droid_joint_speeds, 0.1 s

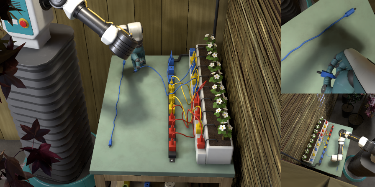R joints -34 61 119 47 -83 -5, 173 -452 67, -61 -40 -68, 59 34 -73, 1, tips 18 34 106, 19 56 107, 7 45 63, -11 43 56, -22 42 51. Torso joints 439. Base. Camera -1282 -989 1242, 71 26 -65, 31 -95 -4

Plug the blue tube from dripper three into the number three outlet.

[-0.07, -0.48, 0.00, -1.42, -0.17, 0.31, 1.00, 0.004, 0.017, -0.016, 0.003, -0.016, -0.016, 0.000, 0.000, 0.000, 0.000, 0.000, 0.000, 0.000, 0.000, 0.000, 0.000, 0.000, 0.000, 0.00]
